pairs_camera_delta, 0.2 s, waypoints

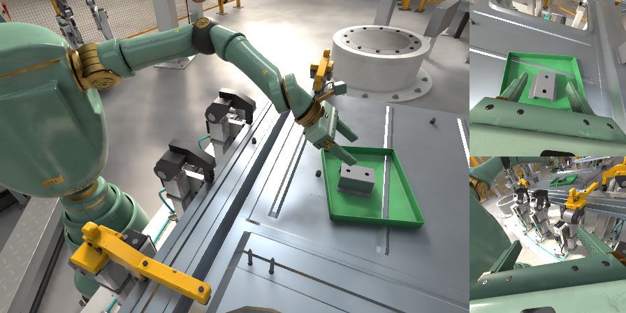R -558 124 484, 85 -7 52, 44 63 -64, 110. L 280 -20 651, 79 58 20, -33 68 -66, 76. Camera 1519, -5 -73 -68

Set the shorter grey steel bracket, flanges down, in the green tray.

R: position x=+0 y=+0 z=+0 rotation rx=+0.0 ry=+0.0 rz=+0.1 | L: position x=-20 y=-19 z=-8 rotation rx=+0.2 ry=+0.1 rz=-0.1
